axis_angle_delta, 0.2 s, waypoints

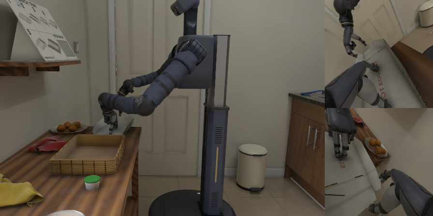R 493 -246 45, 3 1 -100, 90 43 3, 75, tips 15 5 125, 21 100 124, 6 90 125, -10 40 66, -21 39 60. L 469 -10 14, 1 -3 -100, 9 100 -3, 96, tips 15 12 123, 24 -105 124, 6 -106 125, -10 -40 67, -21 -39 60. Base. Camera 279 1445 430, -6 -98 -20, -100 6 1

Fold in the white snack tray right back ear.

right position: -2.7 0.4 -0.8; rotation: -0.08 0.20 0.98 8.8; gripper: 6.9; index: 0.2 -1.3 0.2; middle: 0.0 -0.1 0.1; ring: 0.0 0.0 0.0; little: 0.1 0.0 0.0
left position: -0.2 0.3 -1.0; rotation: 0.90 0.40 -0.18 1.6; gripper: 8.7; thumb: 0.0 -0.5 0.2; index: 0.0 0.0 0.0; middle: 0.1 0.8 0.2; ring: 0.0 0.0 0.0; little: -0.1 0.0 0.1
base: 0.0 0.0 0.0
